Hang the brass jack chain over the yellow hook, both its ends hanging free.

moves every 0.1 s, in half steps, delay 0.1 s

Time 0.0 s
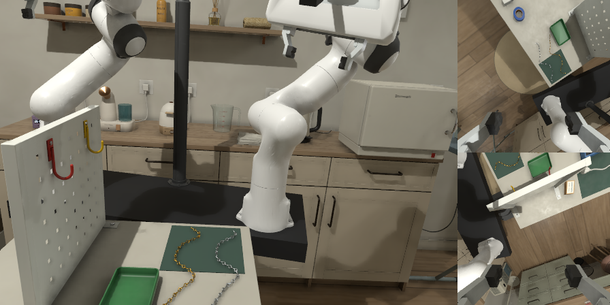C517 R398491415510599493463498407080e415487523 L536502388482598495417487554080e592487495

hold
L497504503
L491510507
L477524514496500500500
L462540523493498501494
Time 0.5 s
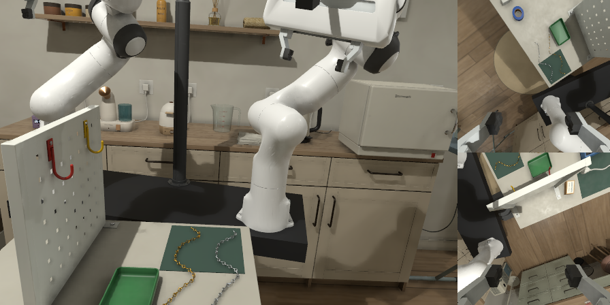C517 R398491415510599494463498407080e415487523 L533505390482598494417488554080e593487496

L451554534493498501500
L443564539490498502494
L437570541488498504500
L439572542490498504491
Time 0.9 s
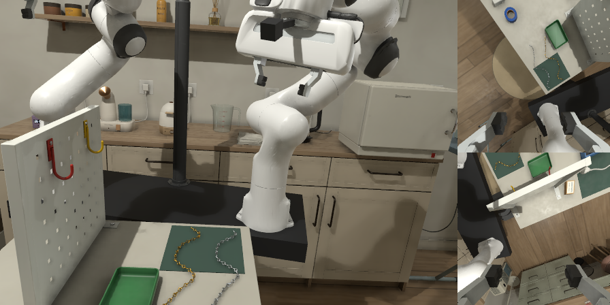C517 R398491415510599494463498407080e415487523 L521519398481597487416491553068e596491503

L440572540490498502500
L441574538490498502491
L441574538490498504500
L443576537490498504492
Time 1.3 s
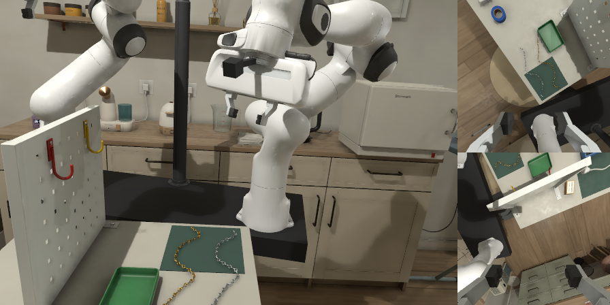C517 R398491415510599494463498407080e415487523 L508535407480596479415494552050e598494507

L446578536490498502500e500502504
L447582534488498502494
L449584533488500504500
L451584534490500504500
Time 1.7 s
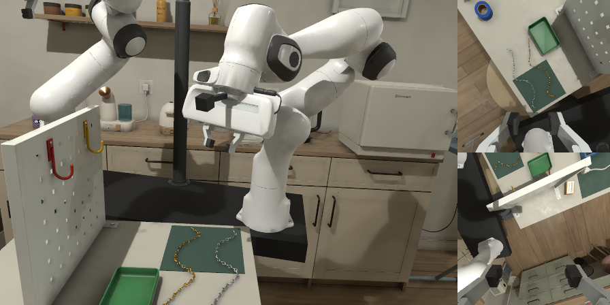C517 R398491416510599494463498407080e415487523 L496553414480594471414497551036e595491507

L455588529490498504500
L457590525490498502500
L462592523490498502500
L468594519488498504500
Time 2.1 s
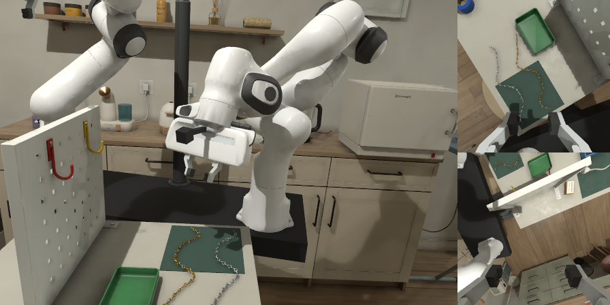C517 R398491415510599494463498407080e415487523 L487572420479591464413499549036e580479502

L476588516
L484574513497502503500
L491560507
L492552508
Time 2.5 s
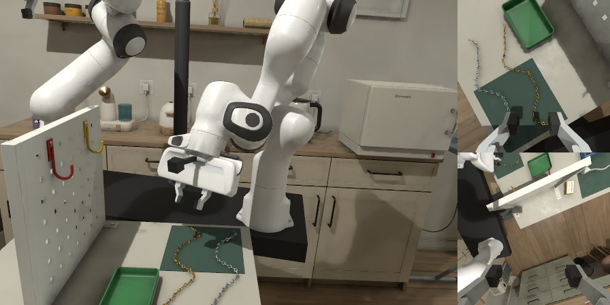C517 R398491416510599493463498407080e415487523 L483588423478589460412500548036e551468492

L497542503
L500526500
L500512500
L501508498
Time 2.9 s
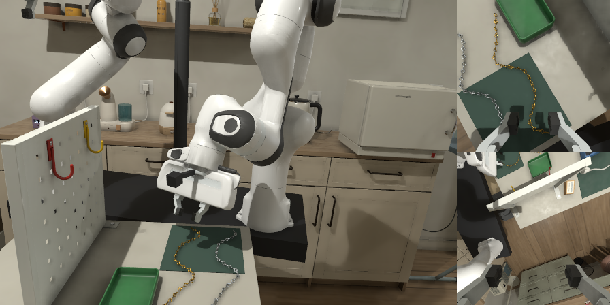C517 R398491415510599493463498407080e415487523 L483594423477589460413500549036e543467485

L501506498
hold
L500502500
hold
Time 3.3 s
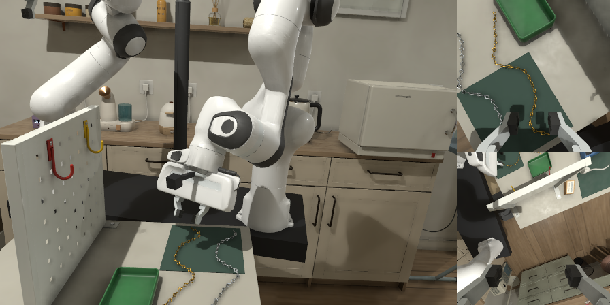C517 R398491415510599493463498407080e415487523 L483595423477589460413500549036e541468484

hold
L499516502
L500534504
L499542502
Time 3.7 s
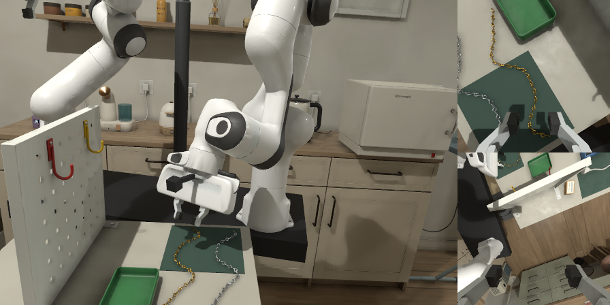C517 R398491415510599493463498407080e415487523 L483599423477589460413500549036e537468480

L500540500501500498500
L501538498
L501536498
L498530499
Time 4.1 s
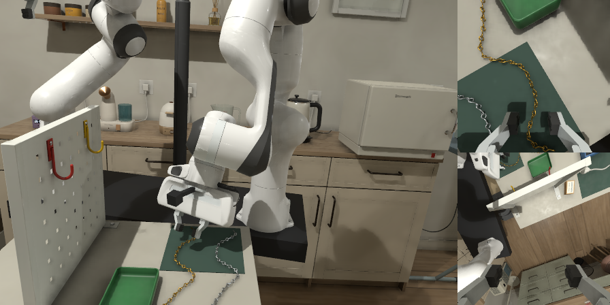C517 R398491415510599493463498407080e415487523 L483606424477589461413499549036e524470476

L500524500
L501516498
L501508498
L500504500
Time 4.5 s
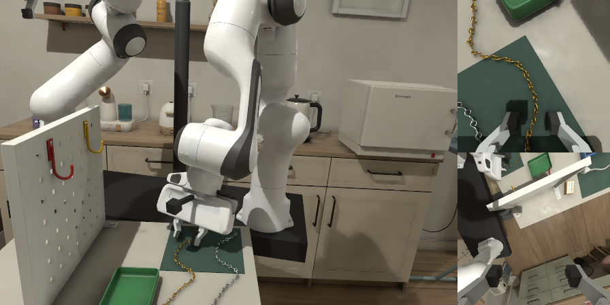C517 R398491415510599493463498407080e415487523 L483610424478589461413500549036e520471475

hold
hold
L500500500500500500464
hold
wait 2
